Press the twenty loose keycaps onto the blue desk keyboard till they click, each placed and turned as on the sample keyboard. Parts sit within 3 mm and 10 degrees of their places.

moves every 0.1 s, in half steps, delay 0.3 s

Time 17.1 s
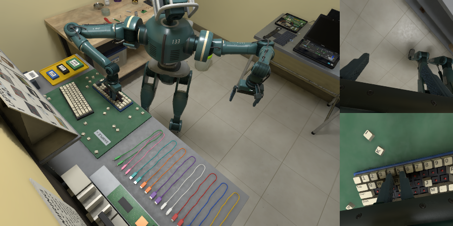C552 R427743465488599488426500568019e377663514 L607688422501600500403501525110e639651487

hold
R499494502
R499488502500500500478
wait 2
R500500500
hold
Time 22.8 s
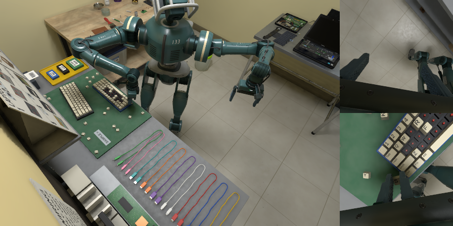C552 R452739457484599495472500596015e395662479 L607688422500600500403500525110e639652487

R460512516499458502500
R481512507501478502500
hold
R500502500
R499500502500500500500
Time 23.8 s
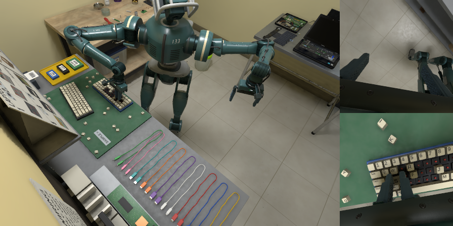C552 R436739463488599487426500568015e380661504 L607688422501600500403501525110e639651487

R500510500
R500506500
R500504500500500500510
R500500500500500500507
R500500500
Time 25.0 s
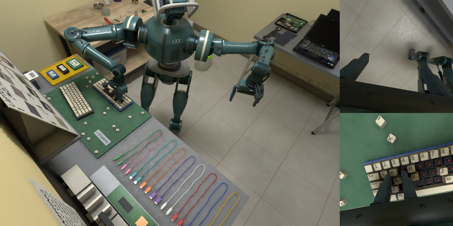C552 R436743463488599487426500568022e380663503 L607688422501600500403501525110e639651487

hold
R500500500
hold
hold
R500506500
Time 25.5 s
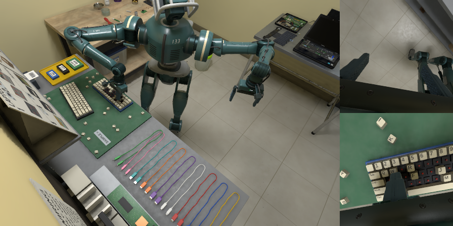C552 R436741463488599488426500568000e380662503 L607688422501600500403501525110e639651487

R500514500
R500520500
R500520500
R499520502
hold
hold
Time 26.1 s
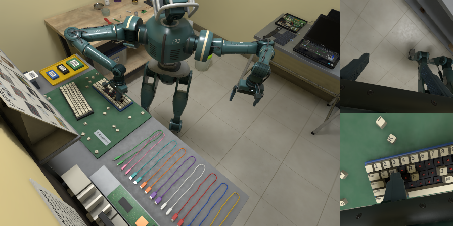C552 R436742463488598487426500568000e380663503 L607688422501600500403501525110e639651487

R507500491501504498500
R514482479501510498526
R527476456498532499500e530482440
R537480442500556500500
R548492428500574500500
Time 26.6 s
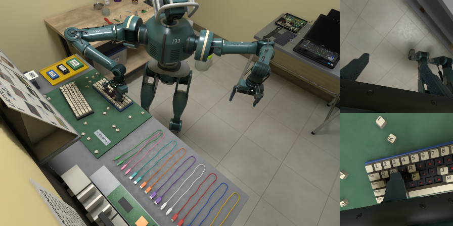C552 R437742462488599487428500569000e380663502 L607688422501600500403501525110e639651487

R551502423501580498500
R551508425501580498500
R546512434500572500500
R535518452500556500500
R521520469500540500500e532514470
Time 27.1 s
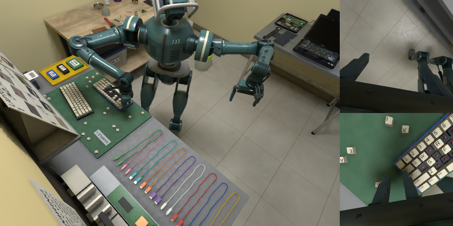C552 R447739447483599495469499595026e392662482 L607688422501600500403501524110e639651487

R509512484498522499500e519504485
R504506495
hold
hold
R498510499500498500500
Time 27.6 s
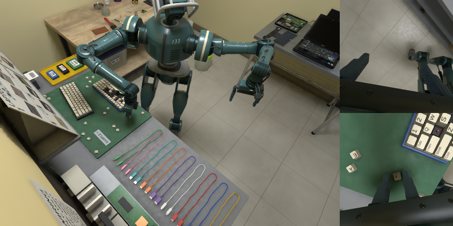C552 R455743436483598504515499599026e403665471 L607688422501600500403501525110e639651487

R498520499500496500500
R498526499
R498522499
R500516500
R500510500
R500506500
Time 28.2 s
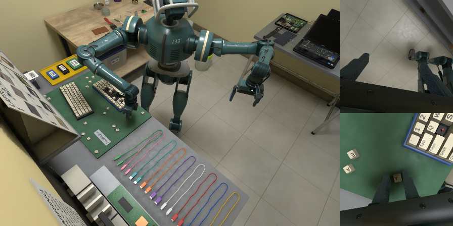C552 R454747435483599503513499599026e403667471 L607688422501600500403501525110e639651487

R500502500
hold
R500498500500500500487
hold
R500500500
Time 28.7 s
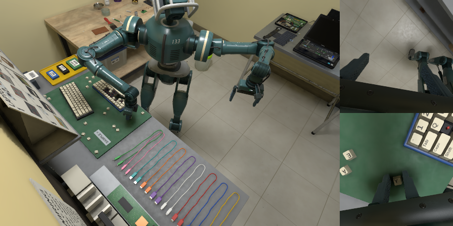C552 R454749436483599503513499599026e403669470 L607688422501600500403501525110e639651487

hold
R500500500500500500496
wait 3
R497484503500496500500
R490468512500492500500
R473456530500476500500
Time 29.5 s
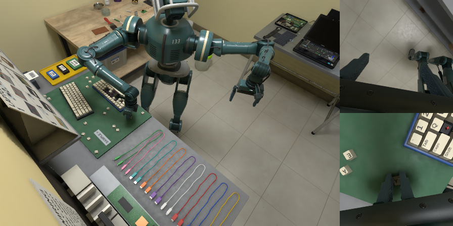C552 R454749436483599503513499599015e403668470 L607688422501600500403501525110e639651487

R452454551500458500500
R433460568500446500500
R423470580502440501500
R419480585502438501500
R419490587501438502500
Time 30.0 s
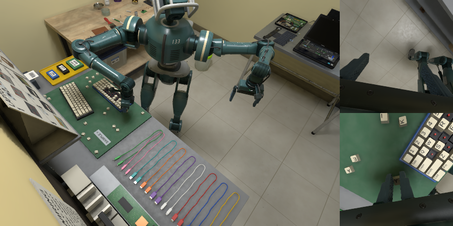C552 R447740443483599498491500600015e396663477 L607688422501600500403500525110e639651487

R422500584501440502500
R428508575502446501500
R447514555502458501500
R465518536499470502500
R484514518499484502500
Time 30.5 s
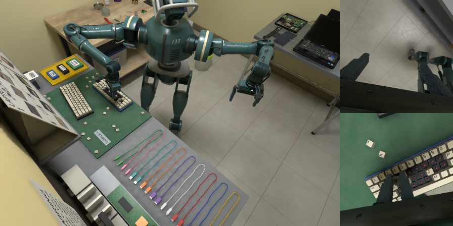C552 R427736465486599490440500580015e378662511 L607688422500600500403500525110e639651487

R494506507
hold
hold
R501510498
R498518499502500499500
R498518499
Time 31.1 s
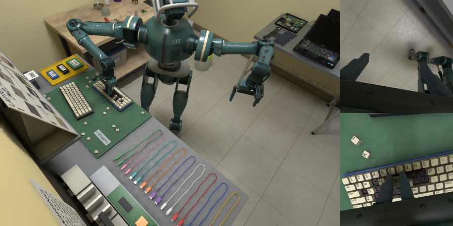C552 R420739471488598487426500568015e375665530 L607688422501600500403501525110e639651487

R498510499
R500504500
R502502501498500499510
R502502501500500500507
hold
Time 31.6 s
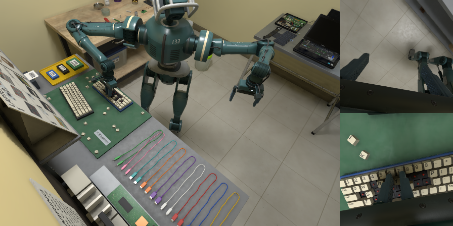C552 R420742471489599488426499568015e375666528 L607688422501600500403501525110e639651487

hold
hold
hold
R500494500498500499500
R499488502498500501478
hold
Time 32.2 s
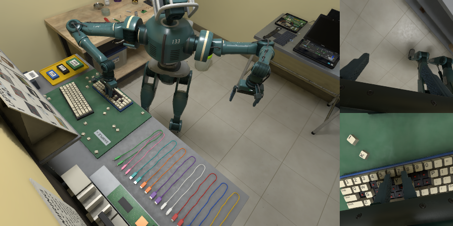C552 R420743471489599488426500568022e375666528 L607688422501600500403501525110e639651487

R500496500
hold
R500500500
R500506500
R500514500
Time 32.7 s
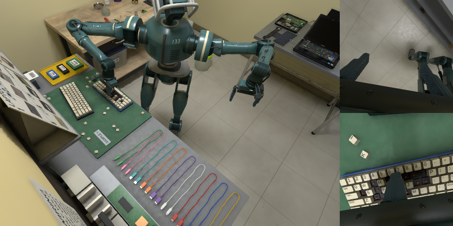C552 R420741472488598487426500568000e375666529 L607688422501600500403501525110e639651487

R500520500
R500520500
R499520502501498498500
hold
hold
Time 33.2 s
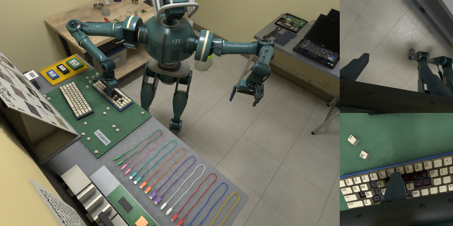C552 R420743471488598487426500568000e375666528 L607688422501600500403501525110e639651487

hold
R500498494500502500500e500492492 Le500502500
R501480484500506500526
R499472466498526499500
R500476456500548500500
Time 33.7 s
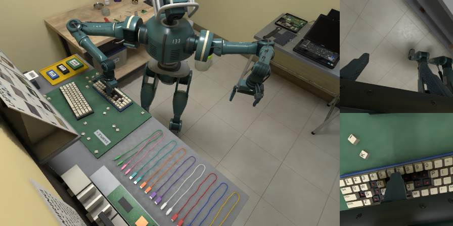C552 R420743471488598486426500567000e375666529 L607688422500600500403501525110e639651487

R498486443500562500500
R497496437501568498500
R499504439501568498500e518486424
R499508446500564500500
R498510458500550500500
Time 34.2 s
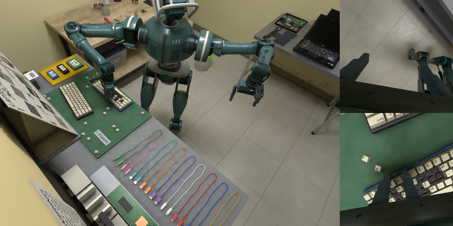C552 R420738461484598492455500589026e376663517 L607688422501600500403501525110e639651487

R499514475500534500500
R499510487498518499500
hold
R500500500
hold
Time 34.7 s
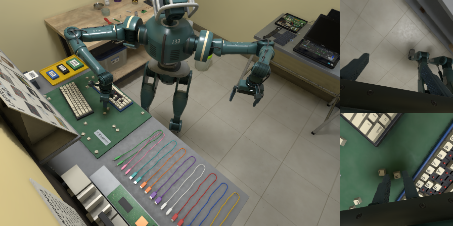C552 R419741450483598501499499600026e381661502 L607688422501600500403501525110e639651487

hold
hold
R499516502
R498532501502500501500
R498540501
R500534500
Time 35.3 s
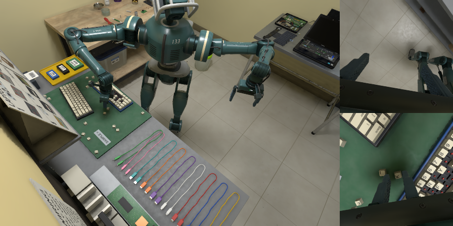C552 R419741450483599500500500600026e381662502 L607688422501600500403501525110e639651487

R500524500
R500512500
R500506500
hold
hold
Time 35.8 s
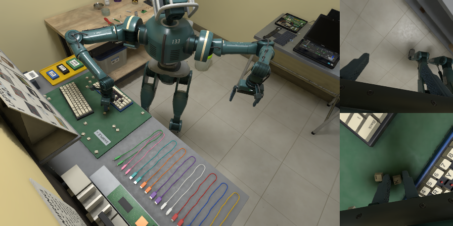C552 R419749450483598501500499600026e381665500 L607688422501600500403501525110e639651487

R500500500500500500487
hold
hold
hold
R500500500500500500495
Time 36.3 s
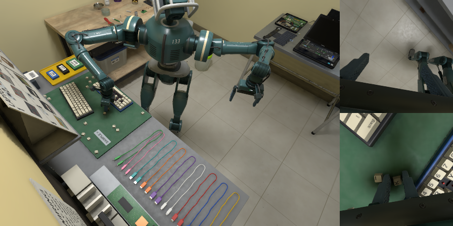C552 R419749450483598501500499600021e381665500 L607688422501600500403501525110e639651487

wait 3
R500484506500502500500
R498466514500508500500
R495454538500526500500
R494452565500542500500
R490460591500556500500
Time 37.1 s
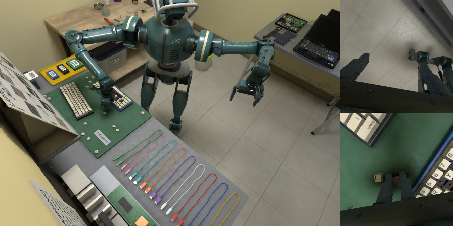C552 R419747451483598501501499600016e381665500 L607688422501600500403501525110e639651487

R489472605500562500500
R487486609502562501500
R490498601502556501500
R492510577502544501500
R496516551502530501500
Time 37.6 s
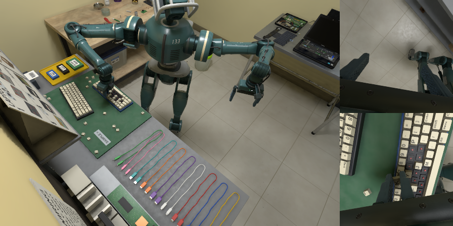C552 R417737471485599508543500590016e376664517 L607688422501600500403501525110e639651487

R497512526502516501500
hold
hold
hold
R501510498499500498500
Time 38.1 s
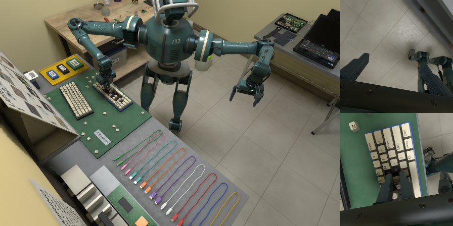C552 R415739486487598513568499574016e375667534 L607688422501600500403501525110e639651487

R501518498
R500516500
R500510500
R500506500
R500504500500500500510
R500500500500500500506
